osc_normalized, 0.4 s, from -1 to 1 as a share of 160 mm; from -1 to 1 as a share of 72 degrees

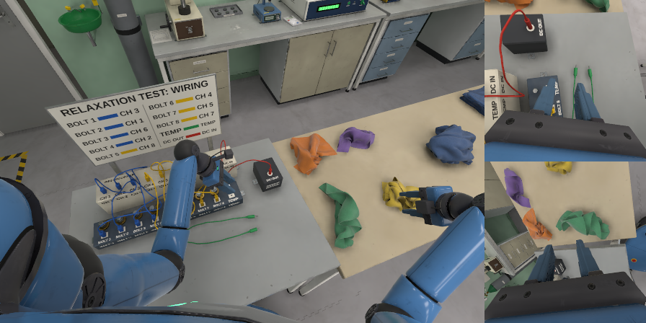R 527 -376 1125, 47 21 -86, -80 -31 -51, 40. L 506 168 1026, 13 -52 -84, -96 -29 3, 36. Base. Head 15 54. Camera 101 18 1755, 57 15 -81, 25 -97 0

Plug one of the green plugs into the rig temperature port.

[0.000, 0.000, 0.000, 0.000, 0.000, 0.000, 0.15, -0.212, -0.162, -0.524, -0.210, -0.085, 0.021, 0.24, 0.000, 0.000, 0.000, 0.000, 0.000]
